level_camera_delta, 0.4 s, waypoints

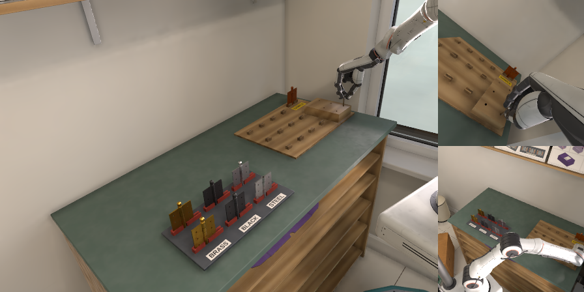R 494 568 1287, -6 99 9, -70 -11 71, 0, tips 20 58 175, 34 79 178, 8 73 176, -14 57 89, -30 56 79. Base. Camera 671, -6 51 86, 99 11 0

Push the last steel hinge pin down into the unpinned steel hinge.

R500465499t502506498i498494498m500499499r500501493l500502495 B500500500
